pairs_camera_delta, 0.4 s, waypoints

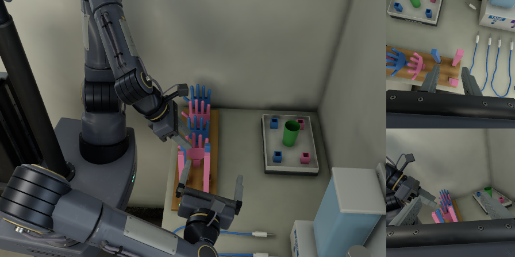R 46 103 925, 18 -67 72, 96 28 2, 110. L -18 26 1104, 54 55 63, 5 73 -68, 40. Base. Camera 1112, -1 -68 -73

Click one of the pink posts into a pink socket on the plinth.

R: position x=+0 y=+0 z=+0 rotation rx=-0.1 ry=+0.1 rz=+0.0 | L: position x=-29 y=+42 z=+25 rotation rx=+0.1 ry=+4.2 rz=+5.1 | base forward=+0 left=+0 turn_left=+0.0
